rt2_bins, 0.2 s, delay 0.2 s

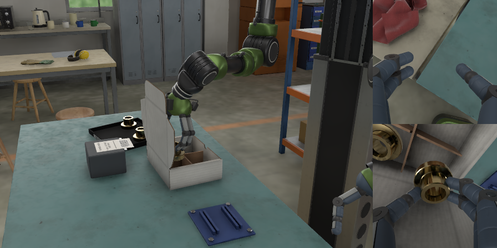R 520 -161 113, 23 14 -96, -27 96 7, 32, tips 0 -26 144, 12 23 146, -12 23 146. L 479 388 99, 69 9 -71, 16 -99 4, 62, tips 0 40 145, 12 -39 147, -12 -39 147. Base. Camera 1099 670 562, -56 -75 -36, -80 60 -1

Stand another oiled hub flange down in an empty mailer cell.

0 127 127 111 127 127 130 221 128 128 128 128 128 128 128 128 128 128 128 128 128 128 128 129 128 128 128 128 128 128 128 128 128 128 128 128
